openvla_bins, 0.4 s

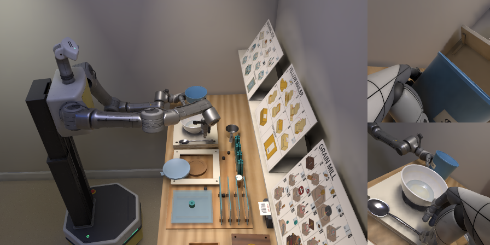R 121 65 2024, -3 79 61, -3 -61 79, 18, tips 16 34 135, 25 68 135, 6 68 135, -11 69 132. L 69 -131 2332, 78 52 -35, -62 52 -59, 104, tips 8 13 130, 25 -123 128, 7 -122 130, -11 -119 129. Base. Camera 1432, -6 -78 -63

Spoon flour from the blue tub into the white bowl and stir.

129 131 134 132 129 137 45 128 128 128 128 128 128 128 128 128 128 128 128 128 128 128 128 128 128 255 128 128 128 128 128 128 128 128 128 128 129 128 128 128 128
